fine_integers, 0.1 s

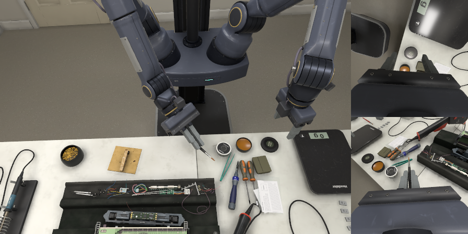R 530 -10 76, 61 54 -58, 67 -74 0, 7. L 485 261 98, 0 0 -100, 97 25 0, 70. Camera 905 -49 747, -58 -4 -81, 1 100 -5
53033,-1047,7640,-23638,-9064,-12257,724,48517,26080,9770,19210,24834,71,6966

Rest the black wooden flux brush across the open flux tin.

51488,3398,7921,-22432,-10567,-11684,536,46357,29521,12167,19233,24852,43,6966
